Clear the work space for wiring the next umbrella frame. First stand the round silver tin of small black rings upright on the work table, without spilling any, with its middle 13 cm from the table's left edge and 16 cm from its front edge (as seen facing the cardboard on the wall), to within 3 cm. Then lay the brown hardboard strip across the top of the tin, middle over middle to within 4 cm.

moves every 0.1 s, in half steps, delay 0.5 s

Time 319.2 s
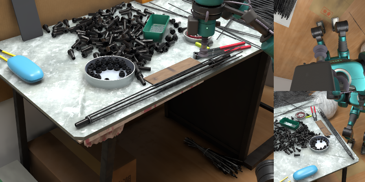C532 R540608468500600500507500600040e561594526

hold
R494502506500502500500
R484506518500504500500
R469512537500508502500
R453520553500512502500
R442524566498516502500
R436526572498516504500
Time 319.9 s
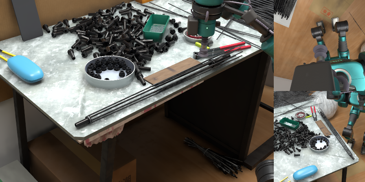C532 R540608468500600500507500600040e561594526

R434526574500518504500
R434526574500518504500
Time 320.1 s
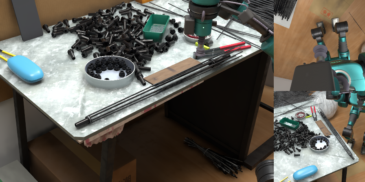C532 R537608471500600500509500600040e561595528

R434524574498518504500
R434524576498518504500
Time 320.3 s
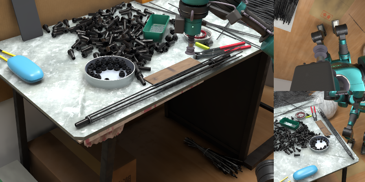C532 R531611477499600500514501599040e561597532

R434526574500516504500
R434526574500516504500
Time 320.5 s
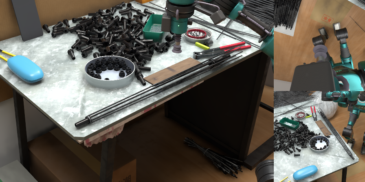C532 R524614485497600499520502598040e560599537

R436528574500518504500
R436530574500518506500
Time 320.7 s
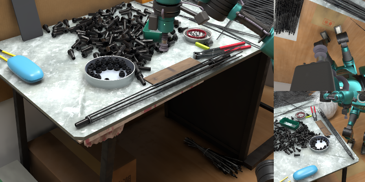C532 R517617493496600499527502596040e560602540

R436534572500516506500
R436540570500516504500
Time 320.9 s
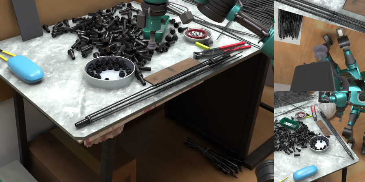C532 R509619502495600498534503594040e560604543

R444548562500514504500
R455558549500512504500
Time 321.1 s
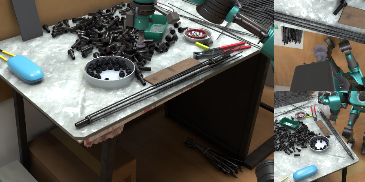C532 R502622510494600498540504592040e559606544

R469556531500508502500
R486544512
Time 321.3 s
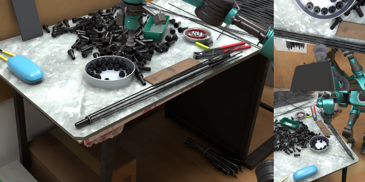C532 R495626518492600499546505589040e558607544

R496526502
R500510500
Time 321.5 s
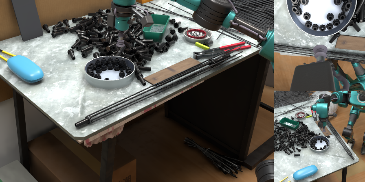C532 R488631526491600499551505586040e557610542

R500502498
hold
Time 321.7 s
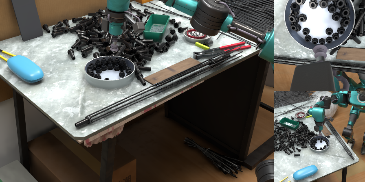C532 R484637531490600499555506584040e555613540

hold
R500508500
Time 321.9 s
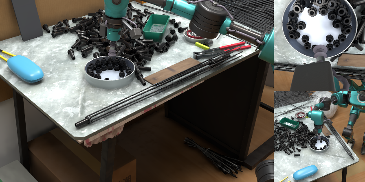C532 R483642532490599499555506583040e554616541

R502520500
R502540502500500502500
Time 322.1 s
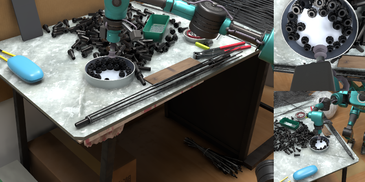C532 R483642532490599499555506583040e554616541

R502558502498500504460
R500560502
R500550502
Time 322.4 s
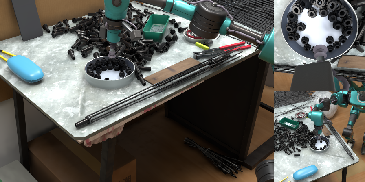C532 R483643532490599499555506583040e554616541

R498536500
R498524500
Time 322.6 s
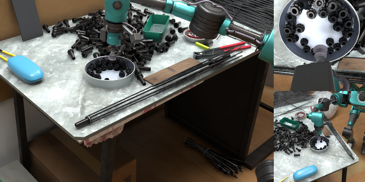C532 R483646532489599499555506583040e554617543

R498514500
R500508500
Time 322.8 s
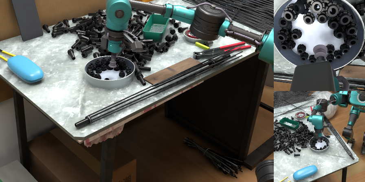C532 R483653532488599499555508583040e555621547

hold
hold
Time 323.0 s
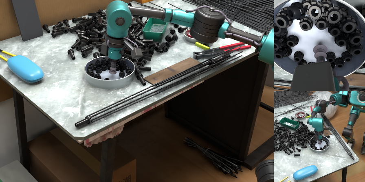C532 R483658532488599499555508583000e555624550

R500500498
R498492498
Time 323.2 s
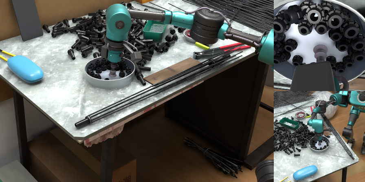C532 R483659532488599499555508583000e555625550

R496482496
R498474494
R496464492
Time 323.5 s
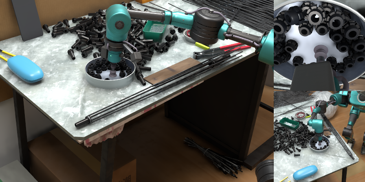C532 R483659532488599499555508583000e555625550

R494456492
R496462492
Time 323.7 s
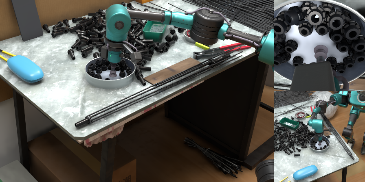C532 R483659532489599499555507583000e555625549

R498474494
R498486496
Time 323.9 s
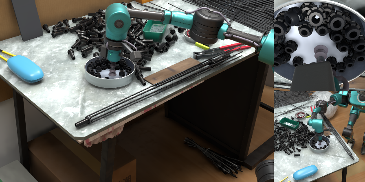C532 R482658532488599499555508583000e555624549

hold
hold
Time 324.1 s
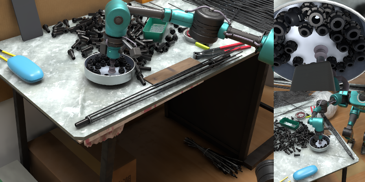C532 R482654531488599499555508583000e554623547

hold
R494500490500502504500
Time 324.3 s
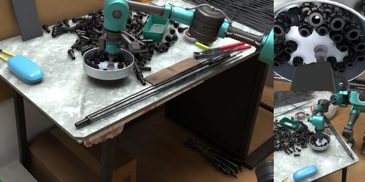C532 R482650530488599499555508583000e554620544

R487500478500502506500
R477500461500500510500
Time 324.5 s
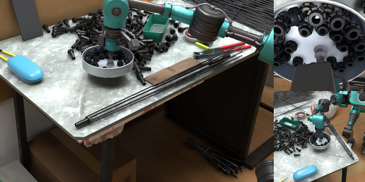C532 R481648529488599499555508583000e554619543

R471498449500498514500
R466498441498500516500
R464502439498500516500
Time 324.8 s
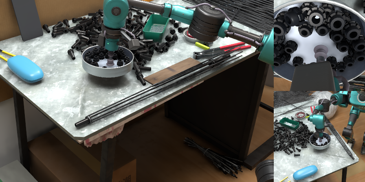C532 R481648529488599499555508583000e554619542

R466514443498500514500
R471524451498500512500
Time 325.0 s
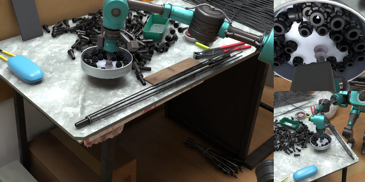C532 R480648527486599499555509583000e553619541

R481526468500500508500
R492526484500500506500
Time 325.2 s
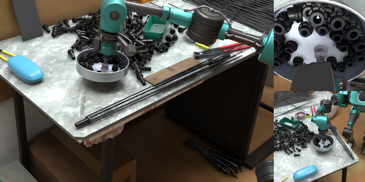C532 R477648522481598499554511583000e552620537

R496522494
R498516500
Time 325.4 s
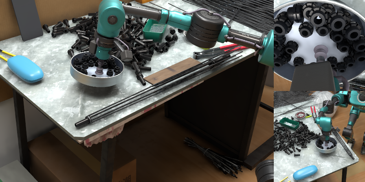C532 R473648515476597498554515583000e550620531

R500514500
R500516500
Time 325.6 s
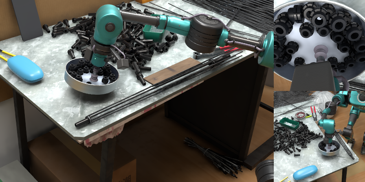C532 R470651509471596497553518583000e549622526

R498518500
R498516500
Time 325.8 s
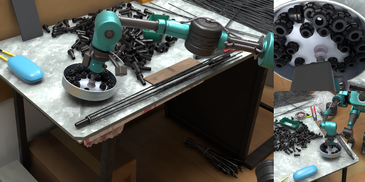C532 R469654507469595498553519583000e549623526

R500512500
R500508500500500502530
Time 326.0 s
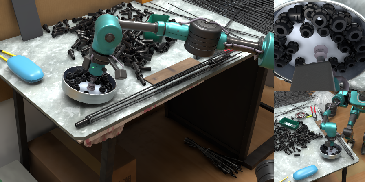C532 R468656507469595498552519583000e549624527

hold
R498506500
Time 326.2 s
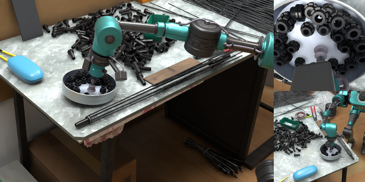C532 R468657507470595498553519583000e549625527

hold
hold
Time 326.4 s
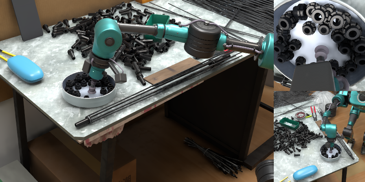C532 R468659507470595498553519583000e549626527

hold
hold
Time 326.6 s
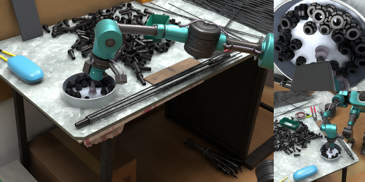C532 R469659507470595498553519583000e549626528

hold
R500488502
